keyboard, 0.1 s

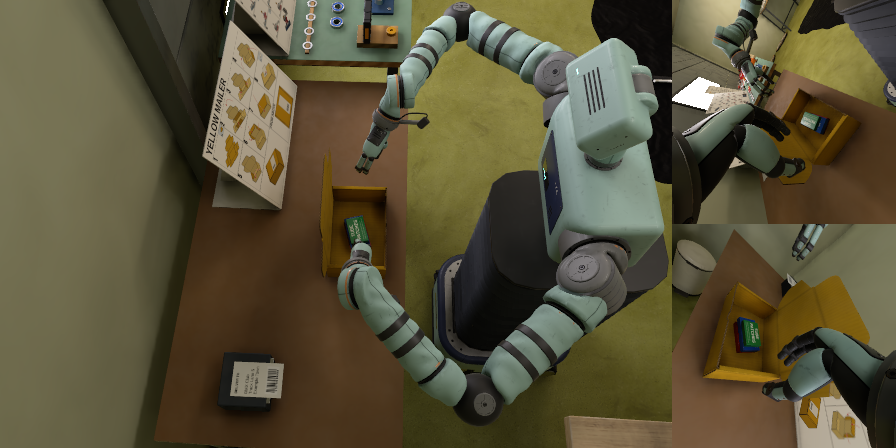R 37 1194 727, -11 99 3, -59 -4 -80, 38, tips 13 14 105, 18 65 105, 3 65 106. L -4 1144 437, -21 97 8, -16 5 -99, 38, tips 13 -14 104, 18 -64 105, 4 -65 105. Base. Camera 2183, -4 90 43, 100 4 0

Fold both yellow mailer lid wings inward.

R> a6 r3 q4 j1 L> a8 r2 w4 e4 x1
